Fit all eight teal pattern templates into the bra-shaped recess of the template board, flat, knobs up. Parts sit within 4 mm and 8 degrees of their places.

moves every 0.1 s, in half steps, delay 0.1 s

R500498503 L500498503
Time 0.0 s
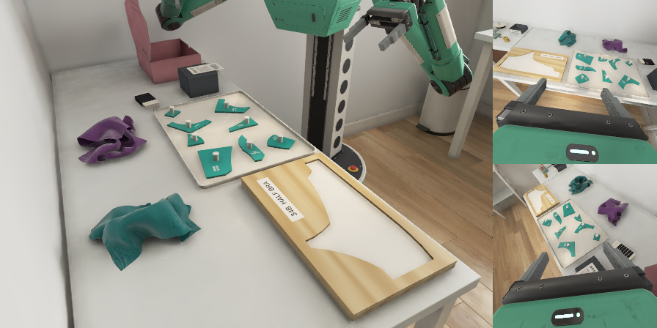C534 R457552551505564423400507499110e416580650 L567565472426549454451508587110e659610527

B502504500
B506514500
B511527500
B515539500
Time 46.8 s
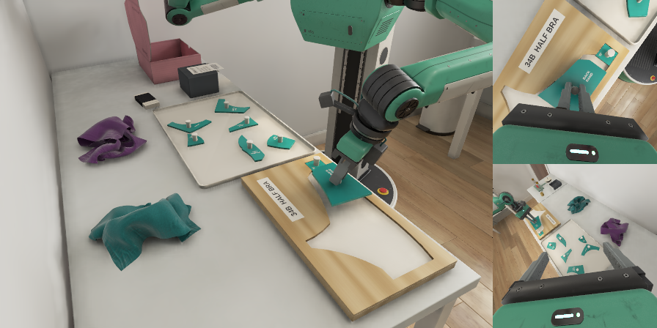C534 R465532519495564423401507512110e433566613 L541612397474594520563501578015e639554426

L502506501e493500499
L502514501e493500499
L500514503
L500510503
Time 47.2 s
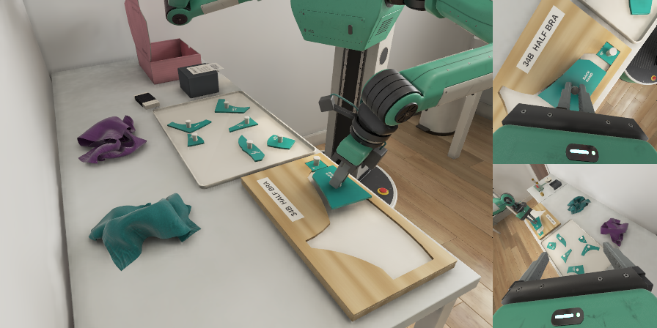C534 R465532519495564423401507512110e433566613 L541615397474594520563501578015e639554426

L502504501
L502502501
hold
hold
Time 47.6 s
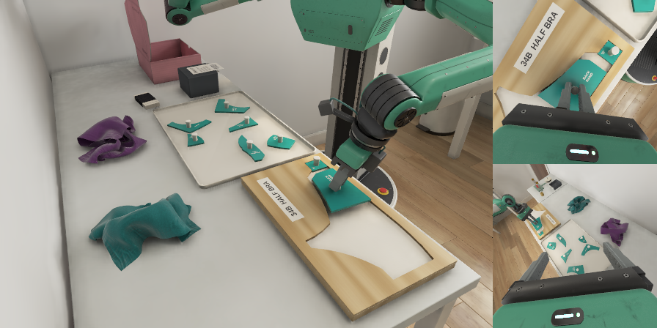C534 R465532519495564423401507512110e433566613 L542616396474594520563501578015e639554426

hold
L502504507502500501492
L505510510502500501492
L505512507502500501492
L500510506
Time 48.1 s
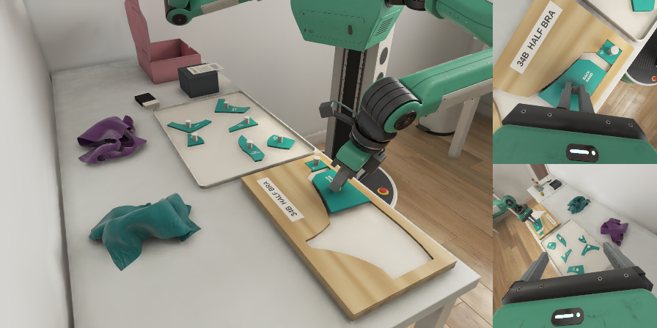C534 R465532519495564423401507512110e433566613 L542618398473594521563501578015e640555427

L497506510
L496502517
L496500520
L494500519
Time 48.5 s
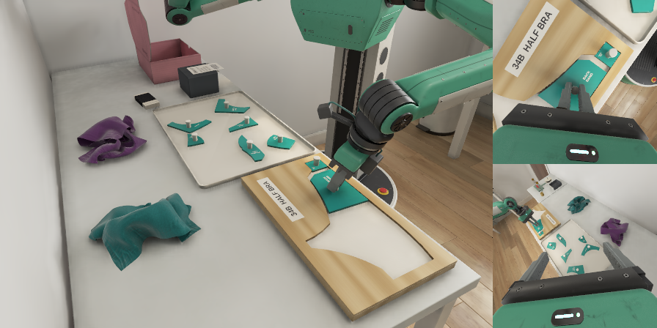C534 R465532519495564423401507512110e433566613 L541619401473594521563501578015e640556427

L495500515
L497500510
L499504507
hold
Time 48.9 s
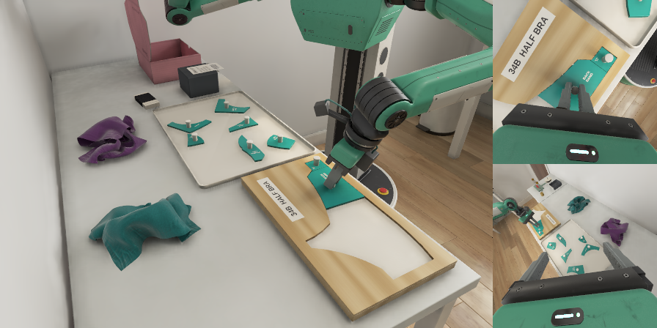C534 R465532519495564423401507512110e433566613 L540619402473594521563501578015e640556427

L500506503
hold
hold
L500506503498500499515
hold
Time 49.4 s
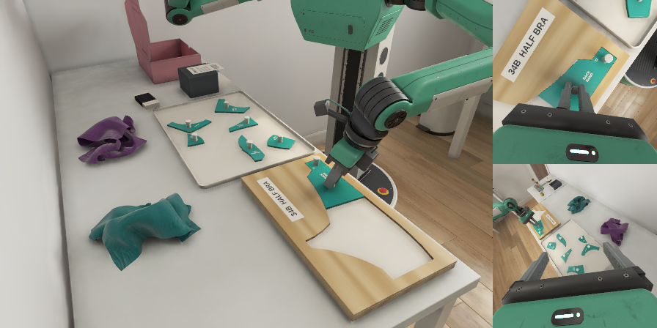C534 R465532519495564423401507512110e433566613 L540619403473594521563501578029e640556427

hold
hold
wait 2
L502474501
L498448509
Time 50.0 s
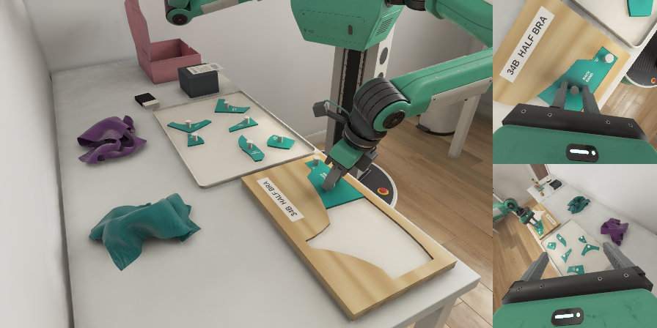C534 R465532519495564423401507512110e433566613 L540618403473594521563501578030e640555427

L484436534499506502500
L468444562500512500500
L455464583500514500500
L449484593502514501500e460498494
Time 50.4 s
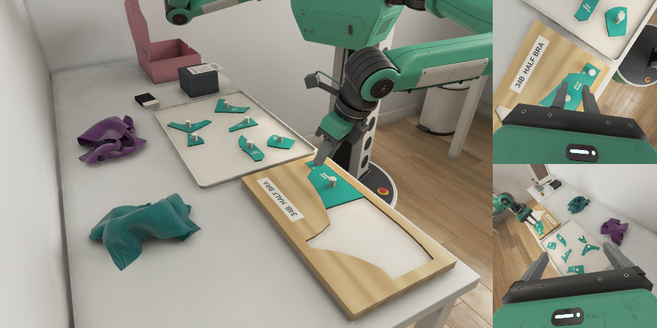C534 R465532519495564423401507512110e433566613 L532607417475594523569501572030e637552426

L450494594502514501500e454500495
L450496597500516500500e446502496
L450498597500516500500
L450498594502516501500
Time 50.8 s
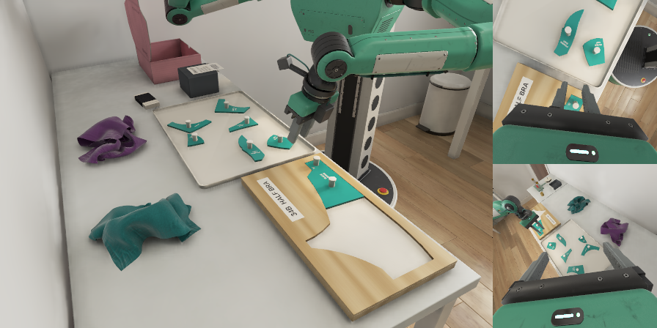C534 R465532519495564423401507512110e433566613 L521606435477594525576501565030e627552425

L449500596502516501500
L449498596500516500500
L450498594500516500500
L450498594502514501500
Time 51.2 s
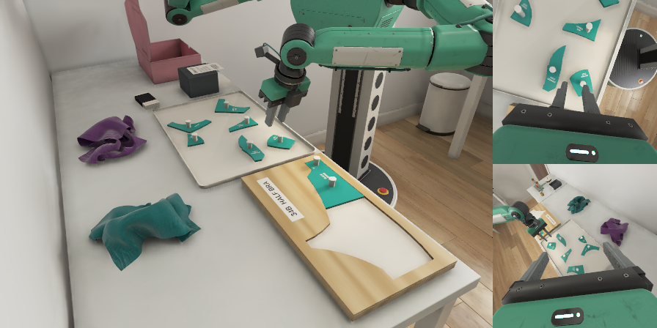C534 R465532519495564423401507512110e433566613 L509606456481594528584501555030e612554426

L452498596503514500500e419504515
L452498596500516500500e416498518
L450498594500516500500
L449498593502516501500
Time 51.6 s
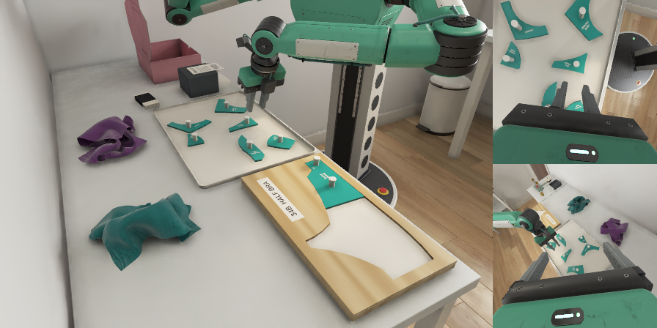C534 R465532519495564423401507512110e433566613 L498606478484594531590500545030e594555430

L452498593502516501500
L452498593500514500500
L452500593500514500500
L453506591502514501500
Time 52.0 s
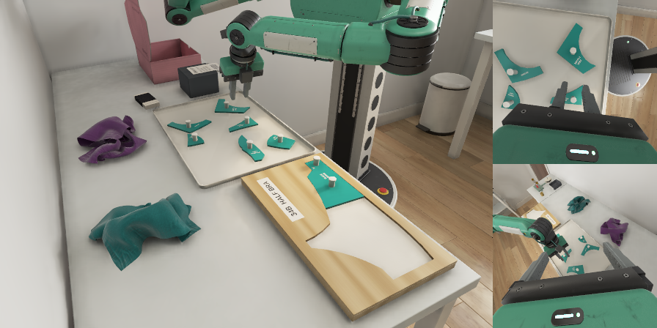C534 R464532519495564423401507512110e433566613 L484607501489594533595499532030e575556438

L460520577502512501500
L470532559500510503500
L484538534500506503500
L497538513
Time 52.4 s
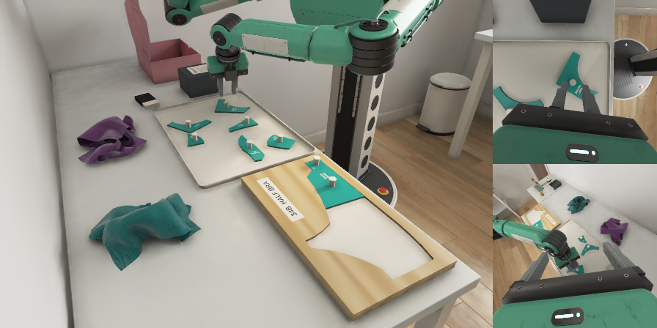C534 R464532519495564423401507512110e433566613 L478613512491594534596500526030e564560446

L502522501500500500500
hold
hold
hold
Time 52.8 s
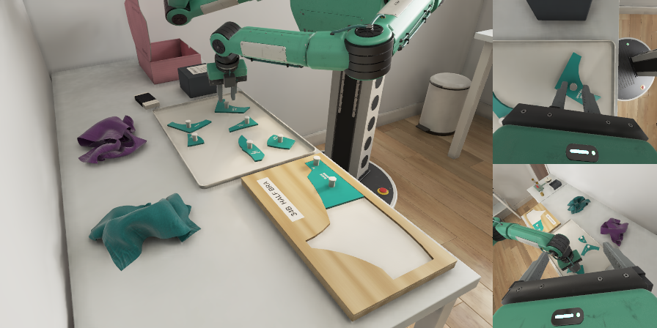C534 R464532519495564423401507512110e433566613 L478616512491594534596500526030e563562446

hold
L504498498
hold
hold
L503498500
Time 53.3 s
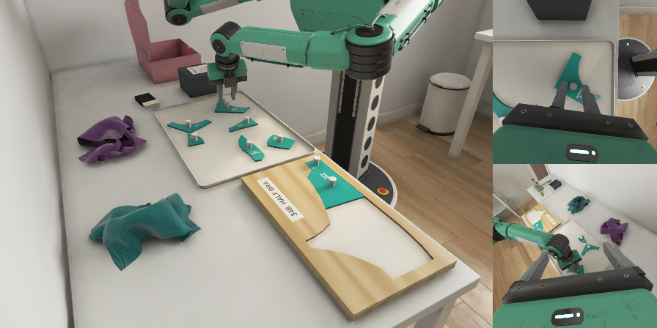C534 R464532519495564423401507512110e433566613 L478616511491594534596500526030e564562446

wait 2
L502510501499500502500
L500522503497500503497
L500522503
L502516501500500503497
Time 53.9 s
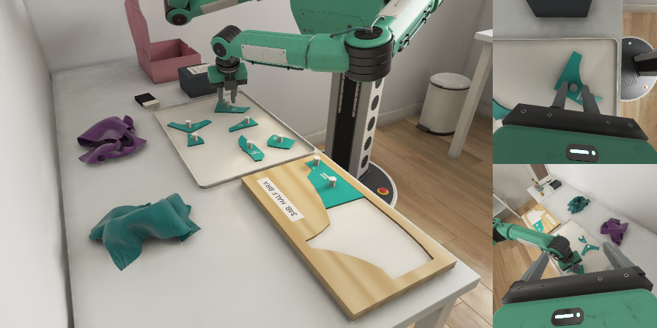C534 R464532519495564423401507512110e433566613 L478620512490594533596501526027e564564447

L502508501502500501497
L503504500500500500497
hold
hold
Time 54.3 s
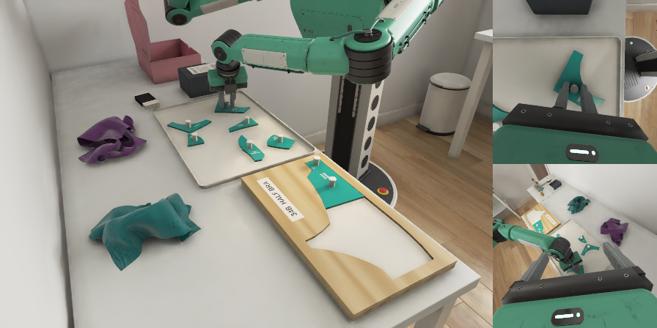C534 R464532519495564423401507512110e433566613 L478622512489594533596502526023e564564447

L502498501500500500497
hold
L503498500500500500497
hold
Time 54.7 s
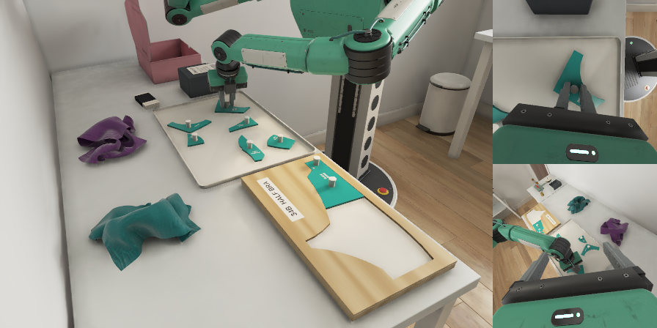C534 R464532519495564423401507512110e433566613 L478622512490594533596501526017e564564447

L503498500500500500497
hold
L503498500499500502497
hold
L503496500
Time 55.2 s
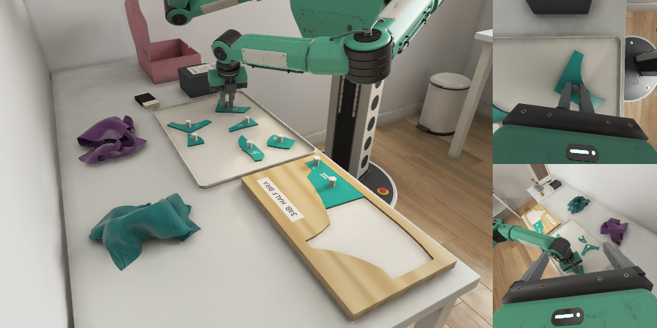C534 R464532519495564423401507512110e433566613 L478622512489594533596502526015e564564447

L502490501
L502480501
L503466500501500498500
L503458500503500497500
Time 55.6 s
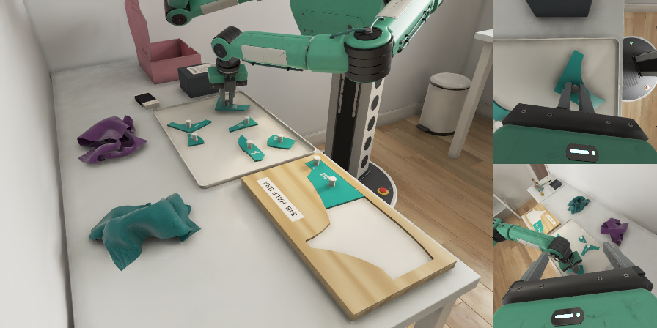C534 R464532519495564423401507512110e433566613 L478617512490594533596501526015e564562446

L503470500
hold
hold
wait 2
L503474487500492500500
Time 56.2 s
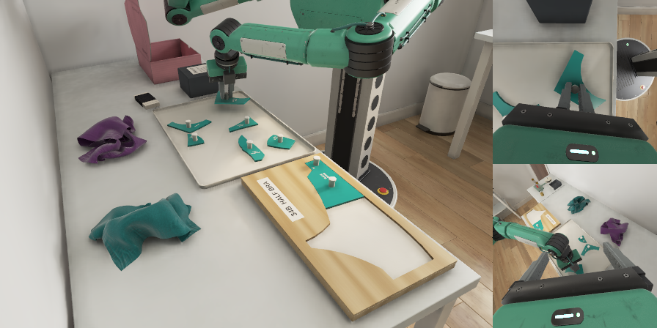C534 R464532519495564423401507512110e433566613 L478614512490594534596500526015e563561446

L505452473500482500500
L505456457500472500500
L505474449500466500500
L506486444500462500500
